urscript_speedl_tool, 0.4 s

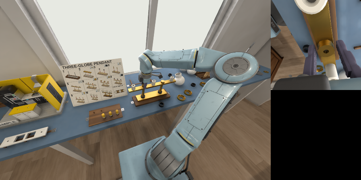R 63 411 464, 0 100 0, -27 0 96, 36. Base. Camera 1429, 0 69 72, 100 0 0

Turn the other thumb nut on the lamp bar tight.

speedl(in_tool([-0.016, 0.010, 0.001, 0.00, 0.00, -1.08]), a=5)
rq_move(129)
set_base([0.000, 0.000, 0.000])
